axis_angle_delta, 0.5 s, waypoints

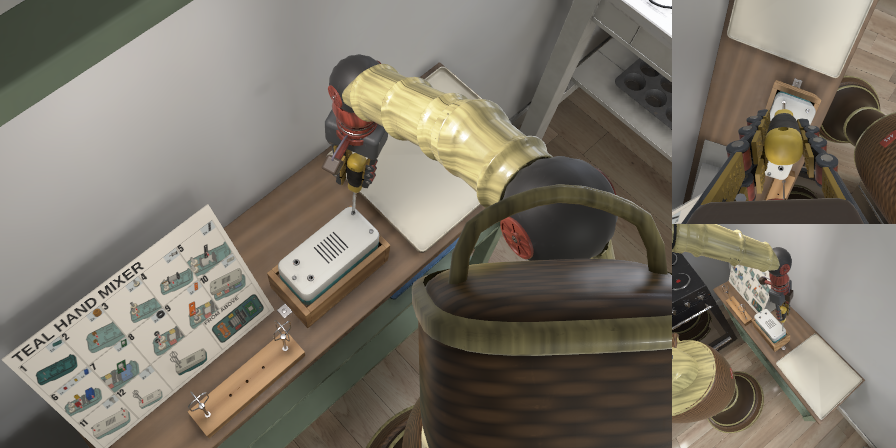R 533 109 292, 2 -1 -100, -71 -70 0, 30. Base. Camera -38 339 1439, 39 -13 -91, -33 -94 -1

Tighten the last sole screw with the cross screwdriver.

position: -0.3 0.0 -0.4; rotation: 0.01 0.00 -1.00 69.9; gripper: 2.1
base: 0.0 0.0 0.0
